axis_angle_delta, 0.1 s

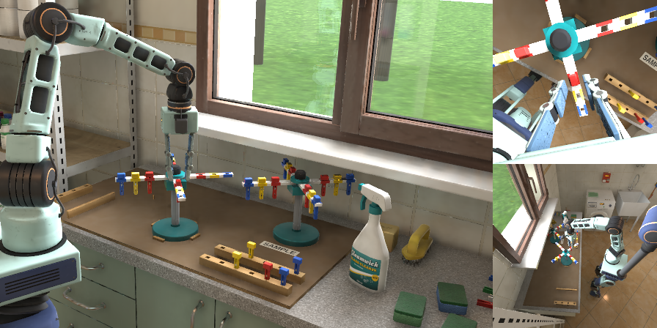R 460 56 1130, 0 1 -100, 91 -42 -1, 33. Base. Camera -347 -1251 1695, 59 74 -33, 79 -61 4

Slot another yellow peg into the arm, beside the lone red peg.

position: 1.3 -3.2 0.8; rotation: 0.00 0.00 1.00 5.0; gripper: 3.6
